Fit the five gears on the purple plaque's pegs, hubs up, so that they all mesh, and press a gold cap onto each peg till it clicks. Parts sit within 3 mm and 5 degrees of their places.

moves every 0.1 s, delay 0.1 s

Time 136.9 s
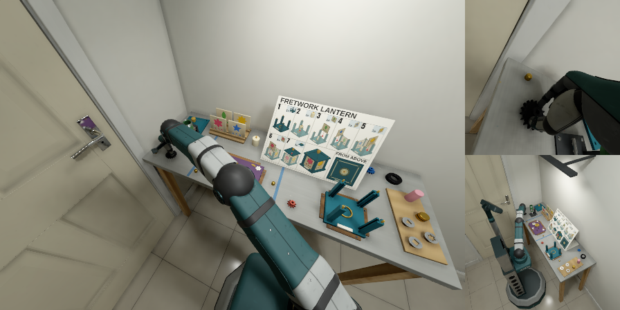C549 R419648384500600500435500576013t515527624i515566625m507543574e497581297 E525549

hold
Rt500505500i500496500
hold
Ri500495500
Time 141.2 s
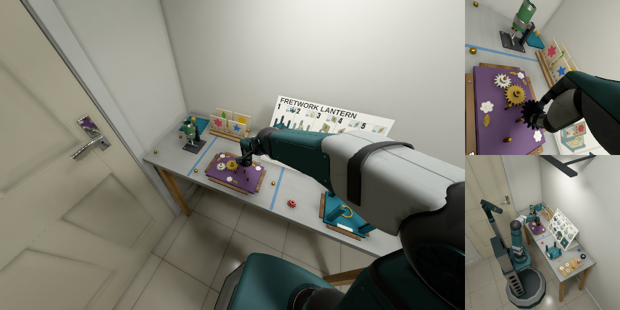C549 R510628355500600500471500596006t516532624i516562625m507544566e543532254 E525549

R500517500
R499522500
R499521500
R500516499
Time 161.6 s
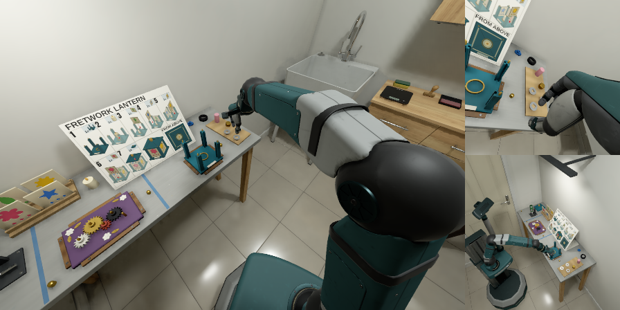C549 R499606379500600500470500595016t515526624i515568625m506544574e538537268 E525549

B555502538
B561503543
B566503547
B570503550
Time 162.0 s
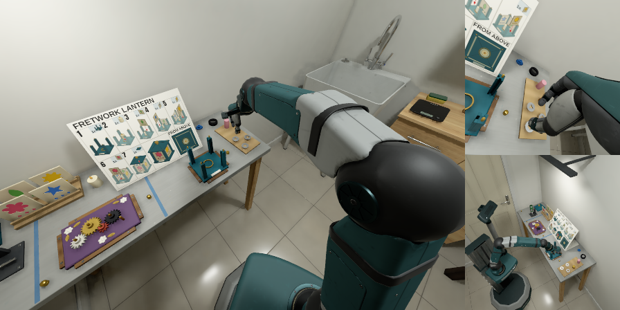C549 R499606379500600500469500595016t515526624i515568625m506544574e538537270 E525549

B572503552
B573504554
B572504554
B570503551
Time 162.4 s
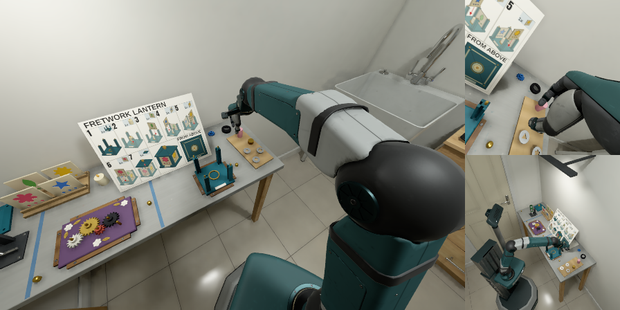C549 R499606379500600500469500595016t515526624i515568625m506544574e538537270 E525549

B566503548
B561503545
B555502541
B547502533
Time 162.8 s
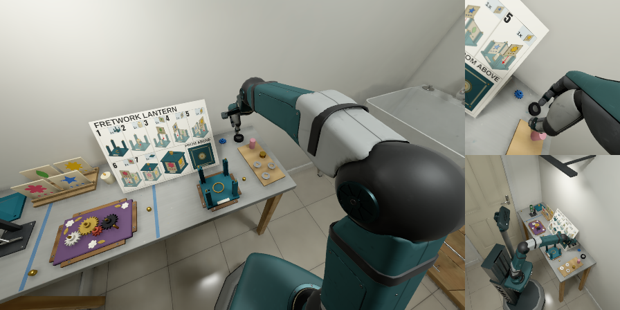C549 R499606379500600500469500595016t515526624i515568625m506544574e537537267 E525549

B538501527
B529501521
B519500513
R501500499 B510500506
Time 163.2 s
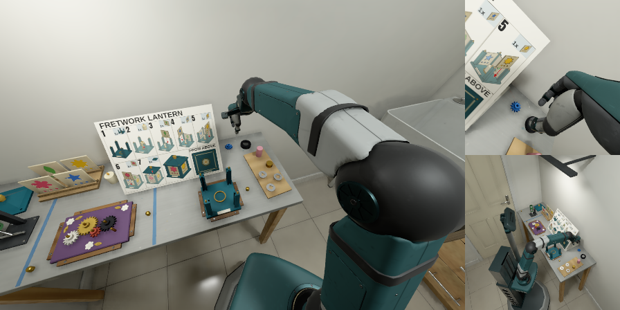C549 R499606379500600500469500595016t515526624i515568625m506544574e538537269 E525549

hold
hold
hold
hold
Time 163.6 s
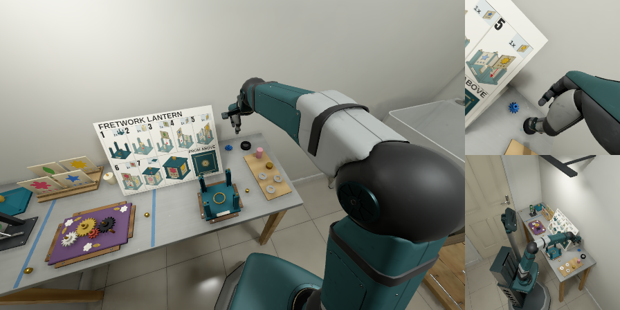C549 R499606379500600500470500595016t515526624i515568625m506544574e538537270 E525549

hold
hold
hold
hold
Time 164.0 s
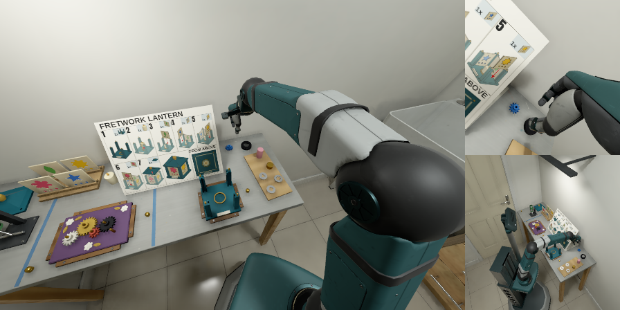C549 R499606379500600500470500595016t515526624i515568625m506544574e538537270 E525549

hold
E505500
E526500
E558500
E589500
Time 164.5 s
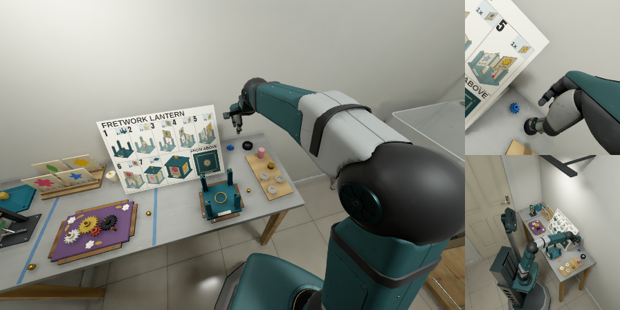C549 R502606379500600500472500596016t515526624i515568625m506544574e539537269 E526549

E605500
E599500
E573500
hold
